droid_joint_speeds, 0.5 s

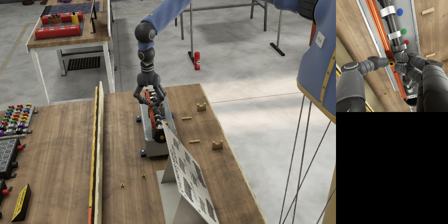R joints 100 55 -120 99 -68 2 -25, 742 -451 177, 1 0 -100, -92 38 -1, 12, tips 0 -18 158, 15 16 160, -15 17 160. Torso joints 873. Base. Camera 873 1090 1081, -12 -84 -52, -98 17 -5

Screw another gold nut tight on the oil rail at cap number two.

[0.12, -0.07, -0.18, -0.03, 0.10, 0.07, -1.78, 0.93, 0.000, 0.000, 0.000, 0.000, 0.000, 0.000, 0.000, 0.000, 0.000, -0.004, 0.000, 0.000, 0.000]
